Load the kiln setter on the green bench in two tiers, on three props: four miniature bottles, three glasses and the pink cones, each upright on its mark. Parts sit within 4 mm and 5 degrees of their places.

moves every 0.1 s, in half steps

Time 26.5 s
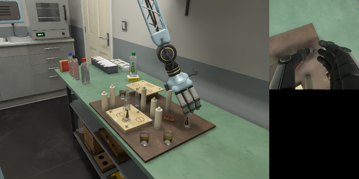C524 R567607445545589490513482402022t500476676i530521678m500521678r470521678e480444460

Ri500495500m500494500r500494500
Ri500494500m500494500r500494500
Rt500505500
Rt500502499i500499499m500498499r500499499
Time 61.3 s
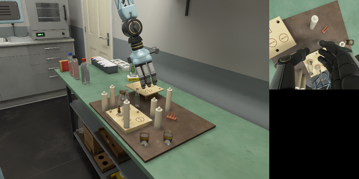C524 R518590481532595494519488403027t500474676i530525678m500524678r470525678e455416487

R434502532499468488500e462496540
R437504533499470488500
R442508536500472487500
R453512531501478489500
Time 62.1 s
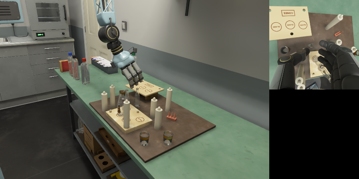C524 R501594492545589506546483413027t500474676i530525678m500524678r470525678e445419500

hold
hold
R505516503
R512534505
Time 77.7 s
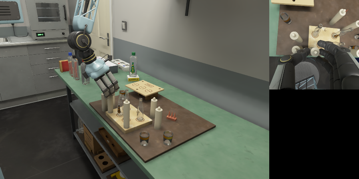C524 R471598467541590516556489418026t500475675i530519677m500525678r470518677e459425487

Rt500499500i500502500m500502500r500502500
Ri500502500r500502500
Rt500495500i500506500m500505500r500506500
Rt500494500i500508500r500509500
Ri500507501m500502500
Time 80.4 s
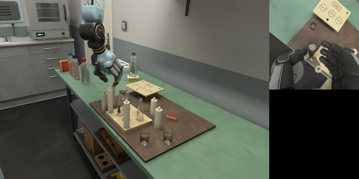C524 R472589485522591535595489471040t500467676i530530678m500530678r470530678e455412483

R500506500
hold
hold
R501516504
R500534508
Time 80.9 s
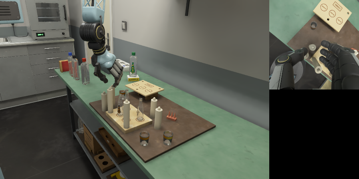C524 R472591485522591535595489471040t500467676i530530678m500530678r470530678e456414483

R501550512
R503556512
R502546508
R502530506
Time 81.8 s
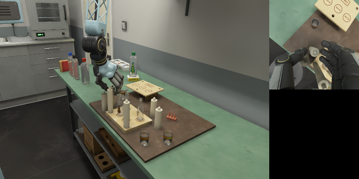C524 R472603488522591535595489471040t500467676i530530678m500530678r470530678e460427488

Rt500506500i500495500m500494500r500494500
Rm500494500
Rt500506500i500495500m500494500r500494500
Rt500505500i500495500
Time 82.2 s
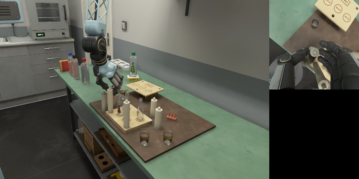C524 R472603488522591535595489471026t500474676i530524678m500524679r470523678e460427488

Rt500503499i500499500m500498499r500499499
Rt500505498i500499499m500497498r500498499
Rt500506498i500499499m500496498r500498499
hold
Ri500499500m500495499r500498500
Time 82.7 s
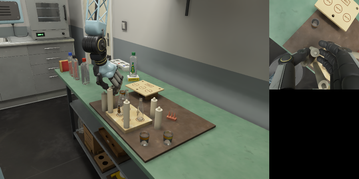C524 R472603488522591535595489471024t500476676i530522677m500524678r470521677e460427488

hold
Ri500499500m500494499
hold
R499490498
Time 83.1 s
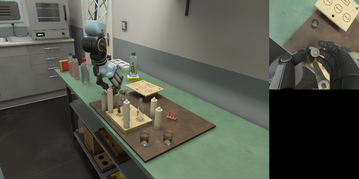C524 R472603488522591535595489471024t500477676i530521677m500524678r470519677e460427488

R499472498500502500500e489472497
R500446500500508500500e479444492
R501418502500518500500e464414485
R505400496500524500500e455396476
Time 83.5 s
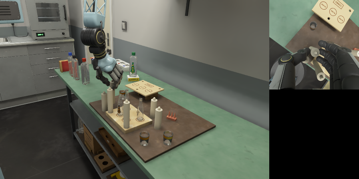C524 R472593488524591534593489465024t500477676i530521677m500524679r470519677e455416486

R512394492500530500500e448390465
R525396486500532500500e450392452
R540402480500534500500e454402445
R555416469500536500500e467420443
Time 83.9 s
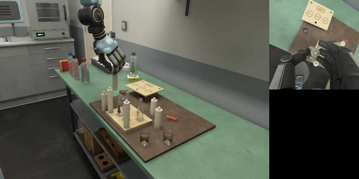C524 R477571485531591528583489445024t500477676i530521677m500524679r470519677e445393477

R572436460500536500500e482442445
R583460455500536500500e498468452
R588482451500536500500e514492463
R581510455500534500500e529518485
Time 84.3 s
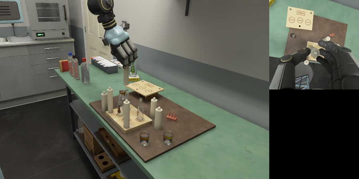C524 R494561475537591519565489425024t500477676i530521677m500524679r470519677e444385466

R568540463500532500500e541546511
R552570472500532500500e544572537
R536592481499532498500e542592558
R520598490499530498500e536598566
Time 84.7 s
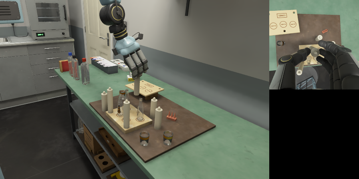C524 R506575468540591510546490412024t500477676i530521677m500524679r470519677e454398470

R508592498498524499500i500499500m500493498r500499500
R502576499498518499500
R498556501499510498500
R498532501
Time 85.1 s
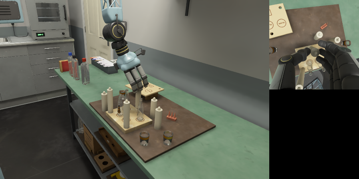C524 R507591467541591504533489406024t500477676i530520677m500524679r470519677e459415480

R498514501
R498502501500500500500
hold
hold
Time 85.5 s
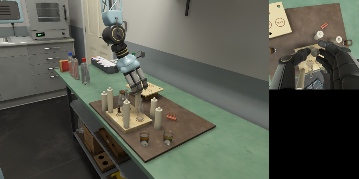C524 R507593468541591504532489406024t500477676i530520677m500524679r470518677e460416481

R499502498
R499506496
R499508496
R499508498
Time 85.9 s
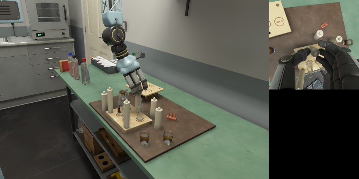C524 R507594467541591504532489406024t500477676i530520677m500524679r470518677e460418481

R500510500
R500512500
R501514502
R501512502
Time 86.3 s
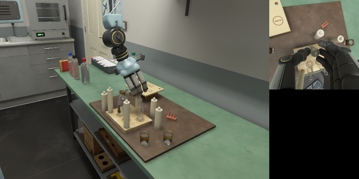C524 R507597467541591504532489406024t500477676i530520677m500524679r470518677e461420481

R499508502
hold
hold
hold
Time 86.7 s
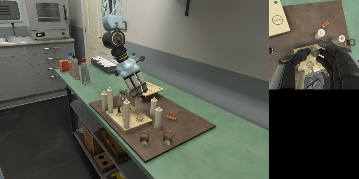C524 R507598467541591504532489406024t500477676i530520677m500524679r470518677e461421482

Rt500503499m500494498
Rt500501500m500498500
R500500500t500499500m500501500
Ri500501500r500501500
Rt500499500i500502500m500501500r500502500
Rt500499500m500501500
Rt500497500i500504500m500503500r500504500
Rt500493500i500507501m500506500r500509501
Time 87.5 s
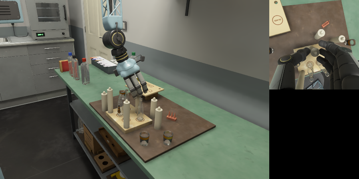C524 R507598467541591504532489406028t500474676i530523677m500526679r470521677e461421482

Rm500504500
Rt500496500
Ri500502500m500500499r500503500
hold
Ri500501500
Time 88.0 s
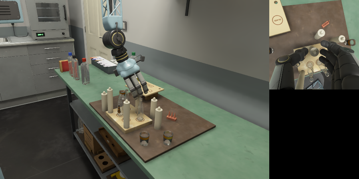C524 R507598467541591504532489406037t500469676i530529678m500529678r470529678e461421482

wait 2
R493482498500502500500t500496500i500504500m500503500r500503500
R487464498499504502500t500493500i500507500m500507500r500507500
R483450505499512504500t500490500i500510500m500510500r500510500
R482446516500520506500t500489500i500511500m500511500r500511500
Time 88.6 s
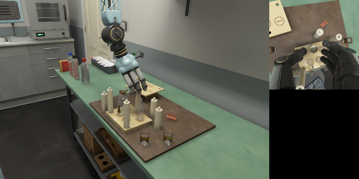C524 R505591467540592502529489405049t500463676i530535678m500536678r470535678e458415481

R490456536498524507500t500488500i500511500m500511500r500511500
R499470552498526509500t500488500i500511500m500511500r500511500
R508486569499530511500t500488500i500512500m500511500r500512500
R515498573499534511500t500488500i500512500m500512500r500512500
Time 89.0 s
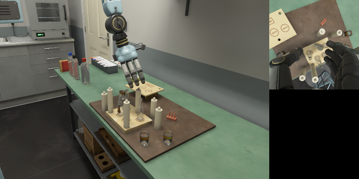C524 R504584477533594494510490401076t500450676i530549678m500549678r470549678e449408489

R518506576499534511500t500487500i500512500m500512500r500512500
R521510577501534512500t500487500i500511500m500512500r500511500
R520510575501534512500t500487500i500511500m500511500r500511500e480538544
R520512569501534512500t500488500i500511500m500511500r500511500e484540538
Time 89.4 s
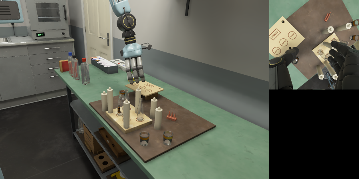C524 R508586493522597488485491401105t500435676i530563678m500563678r470563679e442415500

R520512569503534510500t500488500i500512500m500511500r500512500
R520512569505534509500t500487500i500512500m500511500r500512500
R520512569505534511500t500488500i500511500m500511500r500511500
R520512569507534510500t500490500i500511500m500511500r500511500
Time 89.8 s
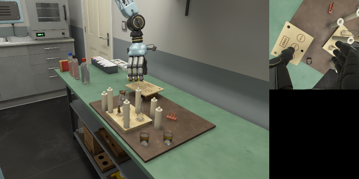C524 R512589507511598486461491408134t500420677i530578679m500577679r470578679e440425507

R521514571507534508500t500491500i500510500m500510500r500511499
R521516571507534508500t500492501i500508500m500508500r500509500
R521522571509534508500i500505500m500506500r500505500
R520532567509534508500t500495499m500503500
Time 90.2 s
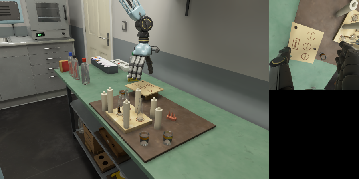C524 R517593523501599489440492421152t500410677i530590678m500590678r470591678e442437511

R516542556509530508500
R512550542508526506500
R509546522507520504500
R504538507507514502500
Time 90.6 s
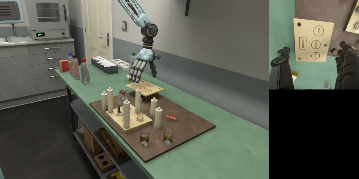C524 R519602532494600493425491434152t500408676i530591678m500591678r470591678e446450511

R500520500
hold
R500498500
hold
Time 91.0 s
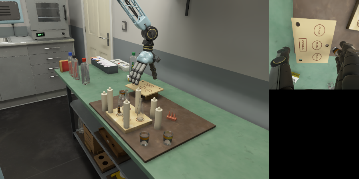C524 R519605532494600495424493436152t500407676i530591678m500591678r470591678e448452510

hold
R500500500t500495497i500504497m500504497r500504497
Rt500486491i500514492m500514492r500514492
Rt500478484i500522486m500522486r500522486
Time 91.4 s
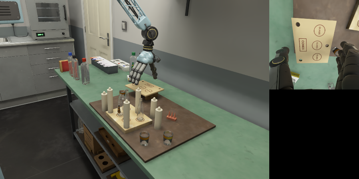C524 R519605532494600496424493436152t500403673i530595676m500595675r470595676e448452510

Rt500478483i500523485m500523485r500523485
Rt500484487i500516489r500516489
Rm500508494
hold
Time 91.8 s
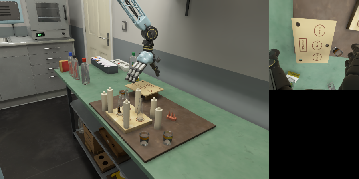C524 R519605532494600496424493436152t500382658i530618661m500617661r470618661e448452510

Rr500501499
R500502500t500502502i500498501m500498501r500498501
R499518498t500506506i500494503m500494503r500494503
R499536498t500509508i500491505m500491505r500491505
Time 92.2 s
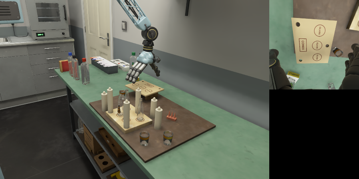C524 R519606532494600496424493436152t500382658i530616662m500616662r470616662e448453510

R499554498t500511509i500490507m500490507r500489507
R499560498t500512509i500489507m500489508r500489507
R498550499t500506505i500493505m500494505r500494505
R500532500t500506504i500494504m500494504r500495504
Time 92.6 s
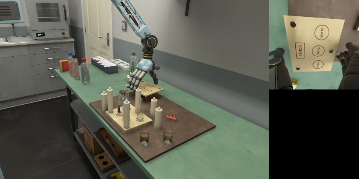C524 R519617532494600495424492436152t500394667i530604670m500604670r470604670e450462510

R500514500i500498501m500497501r500499500
R500504500t500512506i500494503m500493504r500494503
Rt500501501i500499500m500499500r500499501
Rt500506504i500497502m500497502r500496503
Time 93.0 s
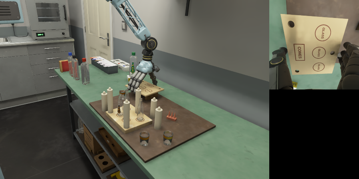C524 R519619532494600496424493436152t500401672i530599672m500599673r470600672e450464510

Rt500508504i500496502m500496502r500495503
Ri500495503r500494503
Rt500505503i500495503m500495503r500495503
Ri500495503m500495503r500495503
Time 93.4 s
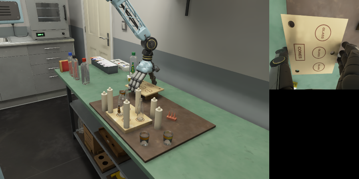C524 R519619532494600496424493436152t500407675i530595675m500595675r470595675e450464510

Rt500502501i500496503m500496503r500496503
Rt500502501m500497502r500497502
Rt500501500
Ri500498501m500498501r500498501
Ri500498501
Rt500506503i500495502m500495502r500496502
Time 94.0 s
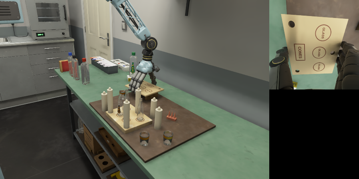C524 R519619532494600495424492436152t500407675i530591678m500591677r470592678e450464510

Rt500520507i500489504m500488504r500489504
Rt500534509i500482506m500482506r500482506
Rt500538509i500480506m500480506r500480506
Ri500480506m500479506r500480506
Ri500479506
Rr500479506
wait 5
R500498500
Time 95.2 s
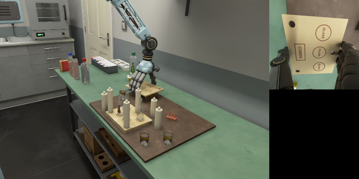C524 R519619532494600495424492436152t500411677i530590678m500590678r470590678e450464510

R500494500
R500490500
R500486500
R500486500
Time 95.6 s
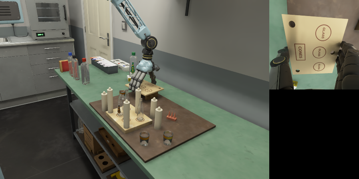C524 R519617532494600496424493436152t500411677i530590678m500590678r470590678e450463510

hold
R500494500
hold
hold
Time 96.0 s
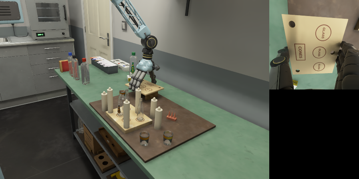C524 R519617532494600496424493436152t500411677i530590678m500590678r470590678e450462510

hold
R500484500
R500468500500498500500
R500458500500488500500
R499456498500476500500
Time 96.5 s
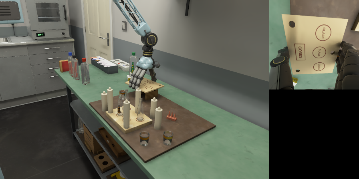C524 R519612532494600496426493433152t500411677i530590678m500590678r470590678e449457510

R498456494498468501500
R497452490498464501500e502452491
R494452485501462502500
R495454483501462502500
